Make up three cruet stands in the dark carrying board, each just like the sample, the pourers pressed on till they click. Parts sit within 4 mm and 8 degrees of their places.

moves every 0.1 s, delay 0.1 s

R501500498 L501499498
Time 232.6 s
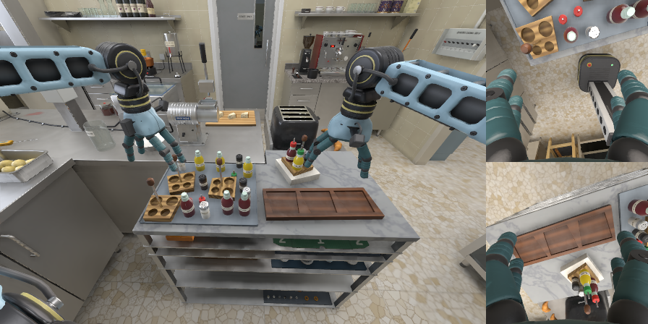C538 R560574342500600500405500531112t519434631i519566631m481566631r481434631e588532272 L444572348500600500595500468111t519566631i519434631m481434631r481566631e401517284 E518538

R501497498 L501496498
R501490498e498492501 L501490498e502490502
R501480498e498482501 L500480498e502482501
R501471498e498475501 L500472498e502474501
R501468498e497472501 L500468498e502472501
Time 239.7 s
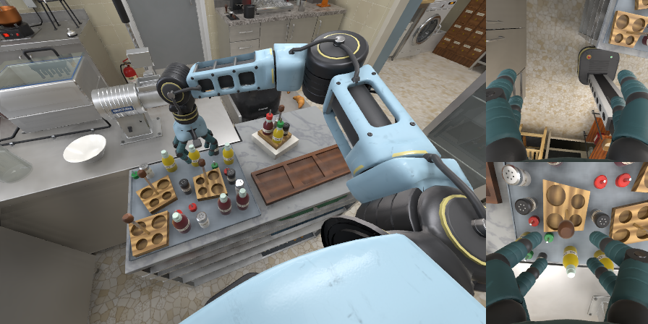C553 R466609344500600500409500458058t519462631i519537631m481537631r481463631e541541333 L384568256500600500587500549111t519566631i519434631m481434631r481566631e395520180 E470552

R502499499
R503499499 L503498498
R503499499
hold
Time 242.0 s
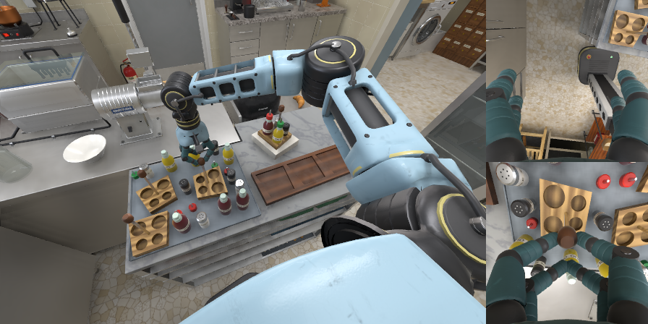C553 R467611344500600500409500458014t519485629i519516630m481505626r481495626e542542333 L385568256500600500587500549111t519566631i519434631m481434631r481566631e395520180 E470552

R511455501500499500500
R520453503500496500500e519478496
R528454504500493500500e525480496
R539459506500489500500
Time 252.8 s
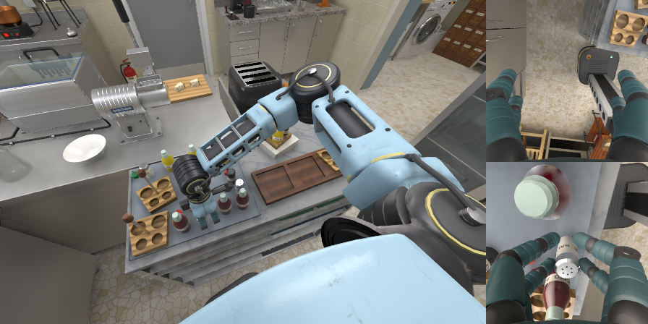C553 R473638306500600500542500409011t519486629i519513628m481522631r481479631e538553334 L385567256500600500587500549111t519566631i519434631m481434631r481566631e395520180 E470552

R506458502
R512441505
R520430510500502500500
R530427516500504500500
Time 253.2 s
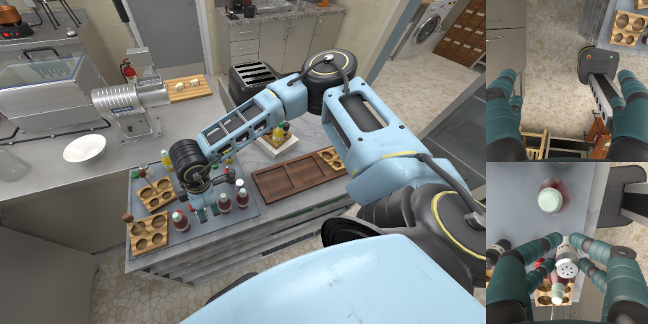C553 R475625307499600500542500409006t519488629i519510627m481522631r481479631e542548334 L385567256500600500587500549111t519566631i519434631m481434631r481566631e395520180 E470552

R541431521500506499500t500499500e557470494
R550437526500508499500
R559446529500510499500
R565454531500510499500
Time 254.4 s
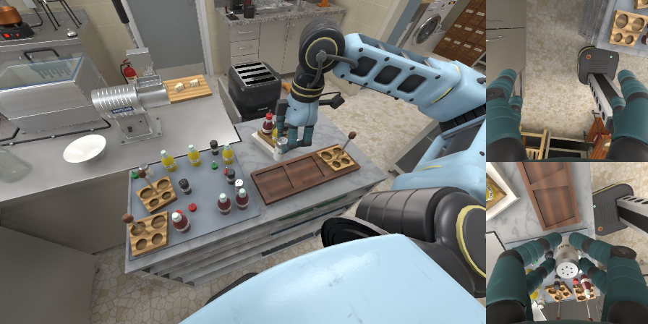C553 R535586335499600500512500401007t519487629i519510627m481522631r481479631e603550310 L384568256500600500587500549111t519566631i519434631m481434631r481566631e394520180 E470552

R581496529500511499500e522526462
R581496529500511499500e516523468
R582497528500511499500e513515471
R581497528500511498500e511502475
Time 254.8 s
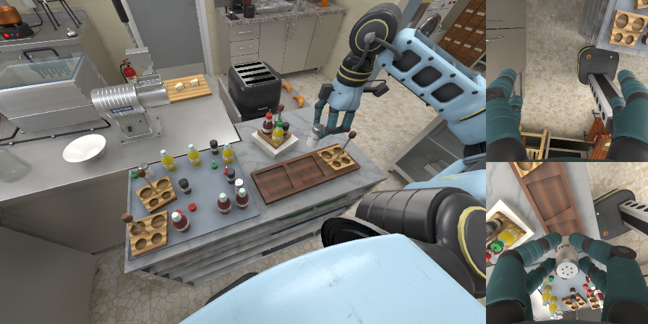C553 R560584345498600500500500400007t519487629i519510627m481522631r481479631e611558296 L384567256500600500587500549111t519566631i519434631m481434631r481566631e394519180 E470552

R581497528500511498500e509491480
R581497529500511498500e507484485
R581497529501510498500e504482491 Le501498500
R579500529501510499500
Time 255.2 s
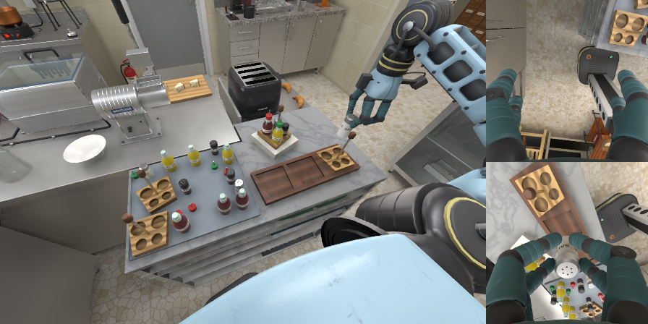C553 R589584355499600499487499401007t519487629i519510627m481522631r481479631e614556289 L384568256500600500587500549111t519566631i519434631m481434631r481566631e394520180 E470552

R572510526501509499500
R560523523501507499500
R540544515501504498500
R522562507
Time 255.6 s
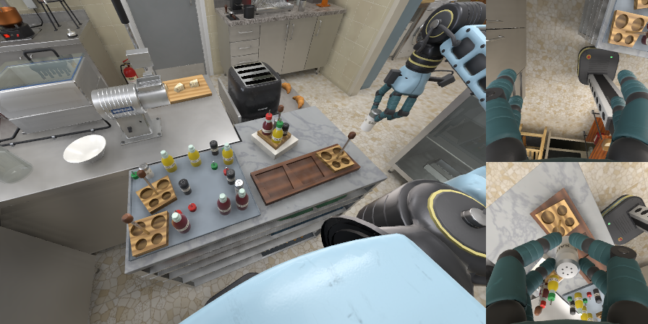C553 R610590363498600499479499402007t519487629i519510627m481522631r481479631e614554290 L384568256500600500587500549111t519566631i519434631m481434631r481566631e394519180 E470552

R509575501501501498500
R503580498e503504495
R501576498e501504500
R500568498e499505503
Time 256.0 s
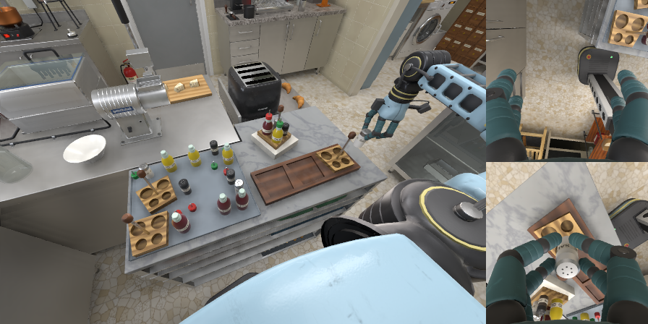C553 R612615364500600499478499402007t519487629i519510627m481522631r481479631e614554288 L384567256500600500587500549111t519566631i519434631m481434631r481566631e395519180 E470552

R501552498e498504505 Le500501500
R500537498
R501520498
hold
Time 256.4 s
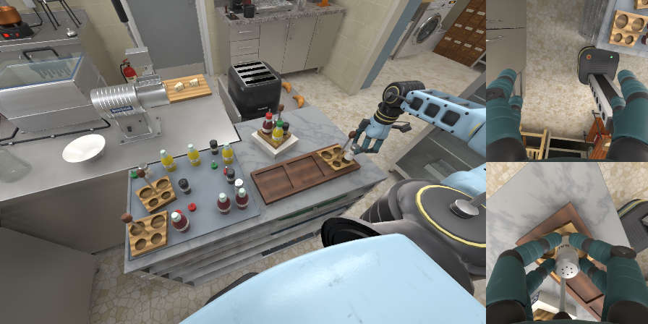C553 R612629364500600499478499402007t519487629i519510627m481522631r481479631e614555290 L384567256500600500587500549111t519566631i519434631m481434631r481566631e394519180 E470552

hold
hold
hold
hold
hold
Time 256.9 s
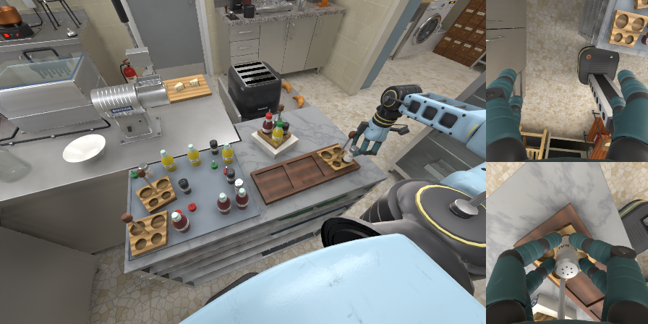C553 R612630364500600500478500402007t519487629i519510627m481522631r481479631e614555290 L384567256500600500587500549111t519566631i519434631m481434631r481566631e395519180 E470552

R499498498
R498498498
hold
hold
hold
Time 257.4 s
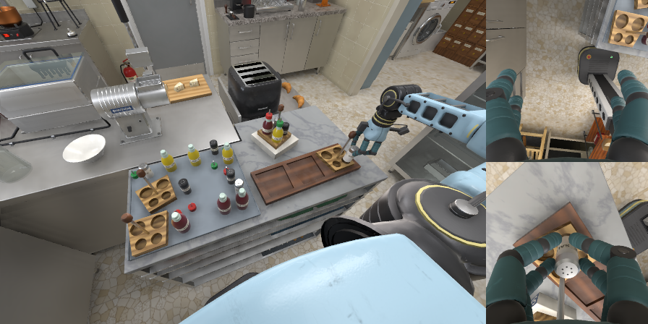C553 R612630364500600500478500402007t519487629i519510627m481522631r481479631e614555290 L384567256500600500587500549111t519566631i519434631m481434631r481566631e395519180 E470552

R500499498
R500501498
R500503498
R499505499
R499506499
R499506499
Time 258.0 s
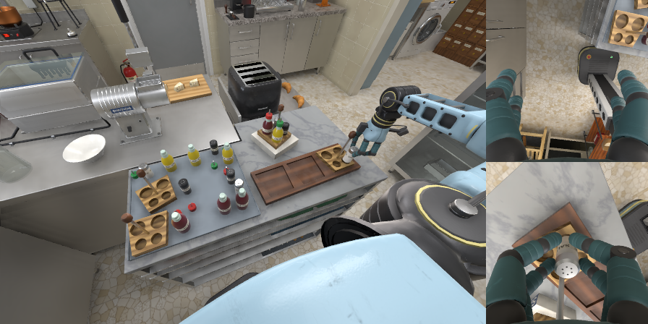C553 R612631364500600500478500402007t519487629i519510627m481522631r481479631e614555290 L384567256500600500587500549111t519566631i519434631m481434631r481566631e395519180 E470552

R500506498
R500506498
R500506499
R500506499
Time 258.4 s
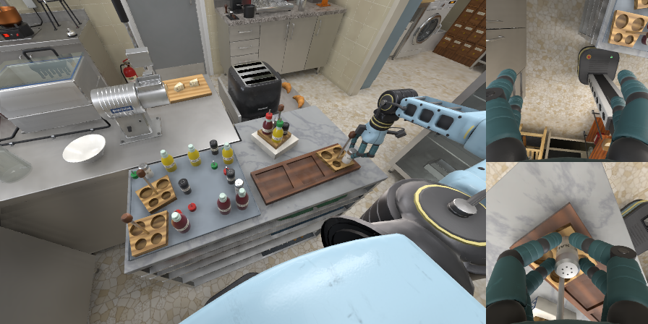C553 R612633364500600500478500402007t519487629i519510627m481522631r481479631e613555291 L384567256500600500587500549111t519566631i519434631m481434631r481566631e395519180 E470552

R500507499
R500505498
hold
hold
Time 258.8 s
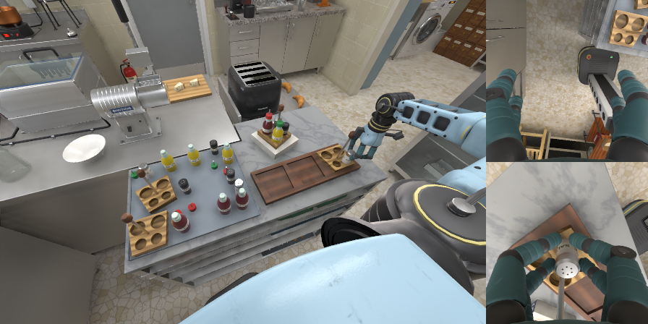C553 R612636364500600500478500402007t519487629i519510627m481522631r481479631e613555292 L384567256500600500587500549111t519566631i519434631m481434631r481566631e395519180 E470552

hold
R500499499
hold
Ri500501500
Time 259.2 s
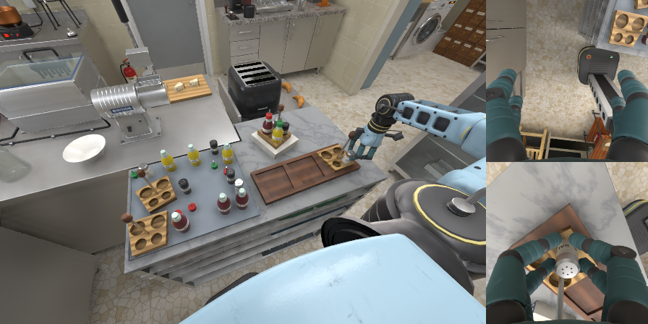C553 R612636364500600500478500402007t519487629i519510627m481522631r481479631e613555292 L384567256500600500587500549111t519566631i519434631m481434631r481566631e395519180 E470552

Rt500493502i500508503m500496499r500504499
R500498499t500479503i500523504m500511501r500489501
R500497499t500471502i500532503m500521500r500479500
R500494499t500476501i500527502m500523500r500477500
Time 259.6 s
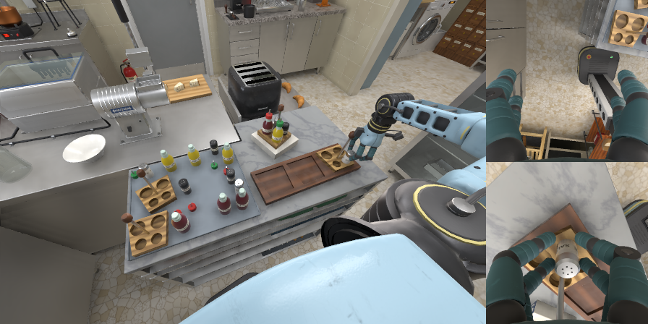C553 R612636364500600500478500402031t519475631i519521631m481525631r481475631e613555292 L384567256500600500587500549111t519566631i519434631m481434631r481566631e395519180 E470552

R500487499i500517500m500516500r500484500
R498477499m500507500
R488463502r500498500
R475453506500501500500
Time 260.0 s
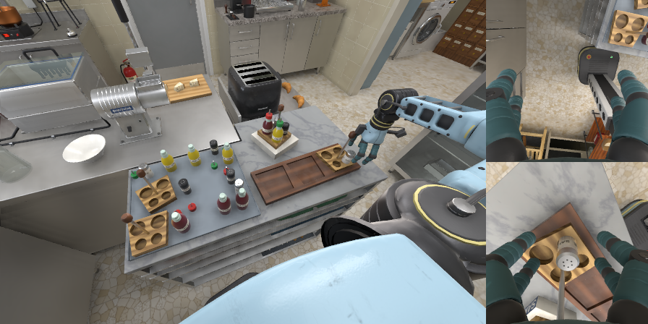C553 R611631364500600500478500402070t519456632i519543631m481544631r481456631e613555291 L384567256500600500587500549111t519566631i519434631m481434631r481566631e395519180 E470552

R455455511500503500500
R438464513500505500500
R425478512500506500500
R419488509500507500500
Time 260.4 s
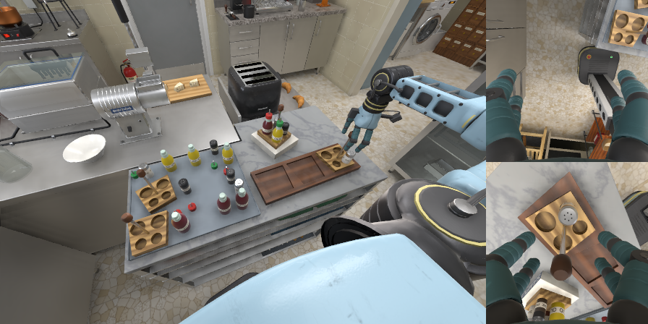C553 R597618368500600500474500403071t519456632i519543631m481544631r481456631e613554292 L384567256500600500587500549111t519566631i519434631m481434631r481566631e394519181 E470552

R417496503500507500500
R417501497500508501500
R417504491500508501500
R417506487500508501500e479502531
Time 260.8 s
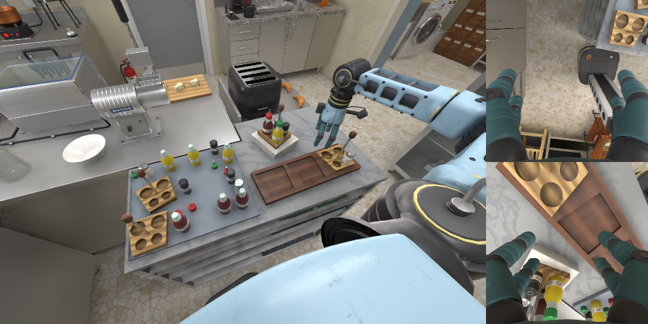C553 R570616369501600500466501406071t519456632i519543631m481544631r481456631e608554302 L384567256500600500587500549111t519566631i519434631m481434631r481566631e395519180 E470552

R418507482500508501500e476501532
R419507479500508501500e472500533
R420507475500508501500e469501533
R421507472500508501500e465501533
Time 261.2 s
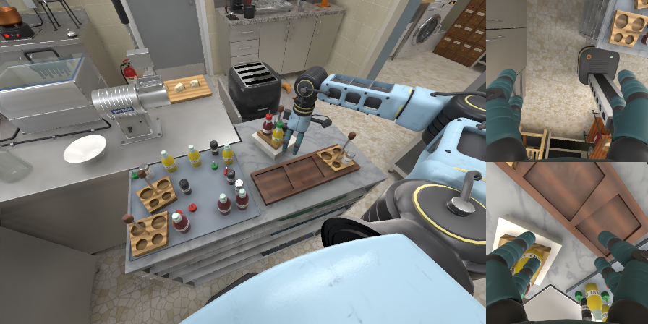C553 R540620363501600500457501410071t519456632i519543631m481544631r481456631e598556315 L384568256500600500587500549111t519566631i519434631m481434631r481566631e395520180 E470552

R422507470500508501500
R423507468500508501500
R423507467500508501500
R423507466500507501500
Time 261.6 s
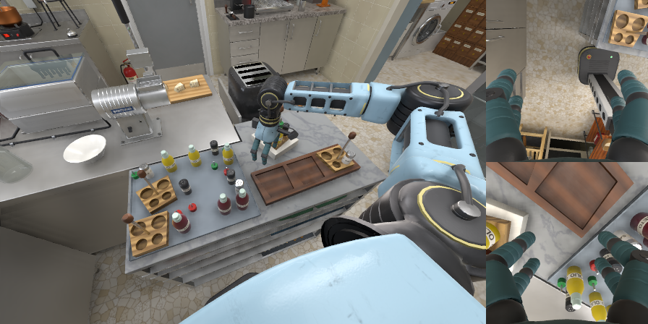C553 R518622355501600500450501414071t519456632i519543631m481544631r481456631e589557323 L384568256500600500587500549111t519566631i519434631m481434631r481566631e395519180 E470552

R423507466500507501500e439506526
R424507466500508501500e434504522
R424507467500508501500
R423507467500508501500
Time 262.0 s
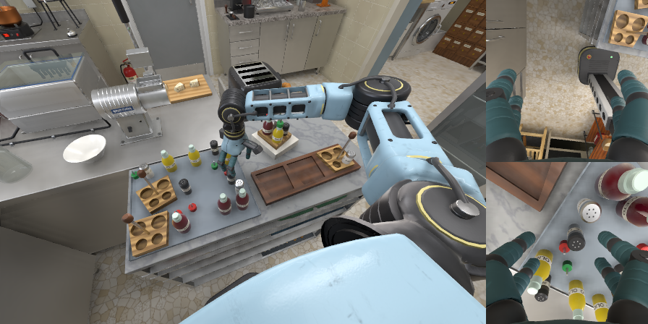C553 R490625343501600501442501419071t519456632i519543631m481544631r481456631e564558333 L385568256500600500587500549111t519566631i519434631m481434631r481566631e395519180 E470552

R423507469500508501500
R423507472500508501500
R429509476500507502500
R438511480500506502500
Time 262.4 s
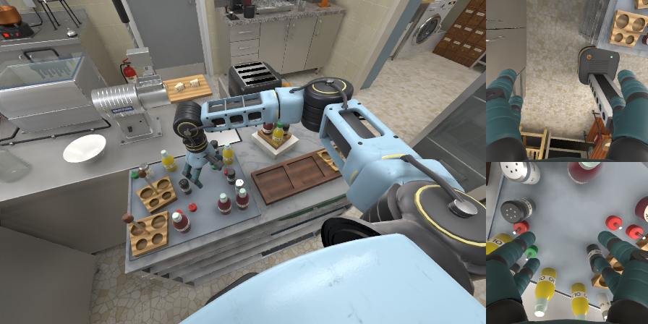C553 R465627334501600500435501424071t519456632i519543631m481544631r481456631e540561334 L385568256500600500587500549111t519566631i519434631m481434631r481566631e395519180 E470552

R457514487
R475514493
R490511498500501501500
hold
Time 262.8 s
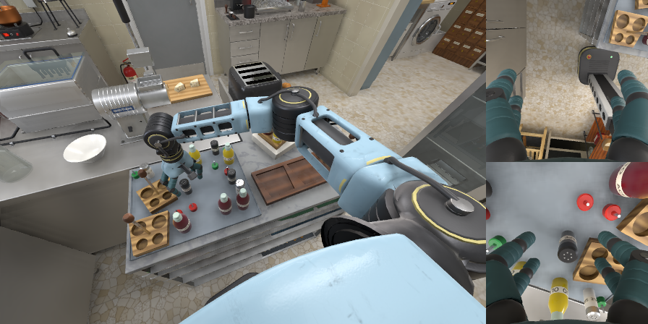C553 R453631331501600500432500426071t519456632i519543631m481544631r481456631e530564331 L385568256500600500587500549111t519566631i519434631m481434631r481566631e396519180 E470552

hold
hold
R501500500
hold
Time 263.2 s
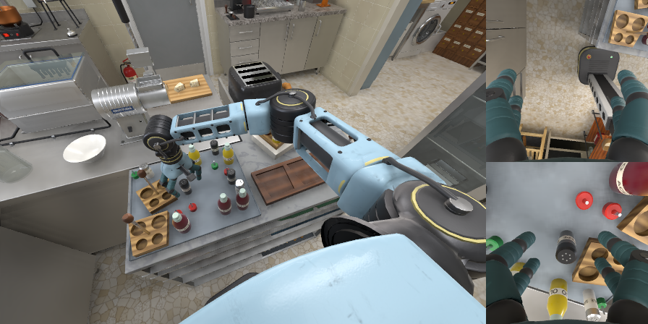C553 R453632331500600500432500427071t519456632i519543631m481544631r481456631e528564331 L385568256500600500587500549111t519566631i519434631m481434631r481566631e395519180 E470552

hold
hold
R503500500
R503500501
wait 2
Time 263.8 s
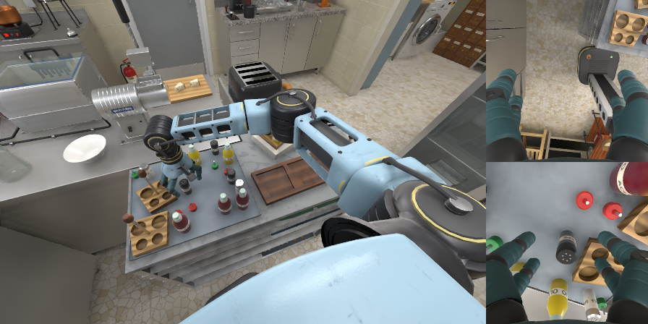C553 R453632331500600500432500427071t519456632i519543631m481544631r481456631e529565331 L385568256500600500587500549111t519566631i519434631m481434631r481566631e395519180 E470552

hold
R502508499t500502500i500497500m500497500r500503500
R502516499t500511500i500488500m500489500r500511500
R502519498m500489500r500511500
